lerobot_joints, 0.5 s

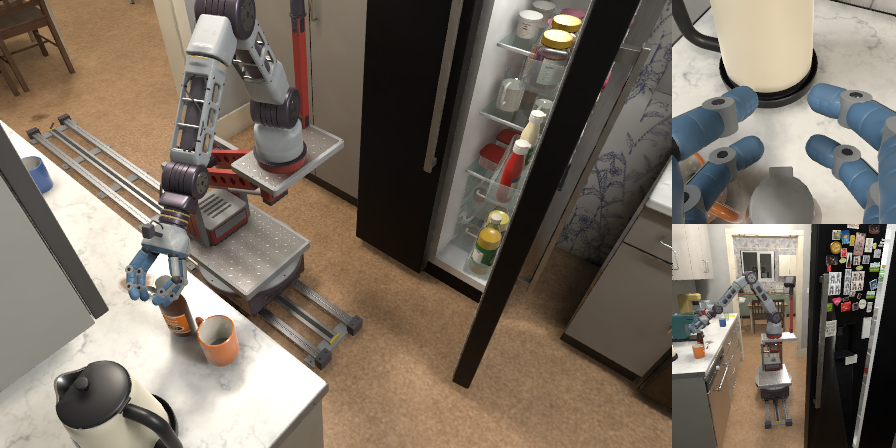R joints 66 26 109 1 -12 88, 570 -661 1099, 34 -76 -55, -91 -41 1, 29, tips 18 -23 146, 18 22 146, -18 22 146, -18 -22 147. Torso joints 429. Base. Camera 1224 -867 1897, -44 54 -71, 77 64 0
{"j1.pos": 65.7, "j2.pos": 25.7, "j3.pos": 109.2, "j4.pos": 1.4, "j5.pos": -11.7, "j6.pos": 88.2, "grip.pos": 23, "thumb_x.pos": 18.1, "thumb_y.pos": -22.9, "thumb_z.pos": 146.3, "index_x.pos": 18.4, "index_y.pos": 22.3, "index_z.pos": 146.4, "middle_x.pos": -18.4, "middle_y.pos": 22.0, "middle_z.pos": 146.5, "ring_x.pos": -18.4, "ring_y.pos": -21.8, "ring_z.pos": 146.6, "t1.pos": 429.4, "forward.pos": 0.0, "left.pos": 0.0, "turn_left.pos": 0.0}

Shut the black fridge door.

{"j1.pos": 65.7, "j2.pos": 25.8, "j3.pos": 109.2, "j4.pos": 1.4, "j5.pos": -11.7, "j6.pos": 88.1, "grip.pos": 12, "thumb_x.pos": 18.1, "thumb_y.pos": -15.1, "thumb_z.pos": 146.2, "index_x.pos": 18.4, "index_y.pos": 15.0, "index_z.pos": 146.3, "middle_x.pos": -18.4, "middle_y.pos": 12.7, "middle_z.pos": 146.5, "ring_x.pos": -18.4, "ring_y.pos": -12.5, "ring_z.pos": 146.6, "t1.pos": 429.4, "forward.pos": 0.0, "left.pos": 0.0, "turn_left.pos": 0.0}
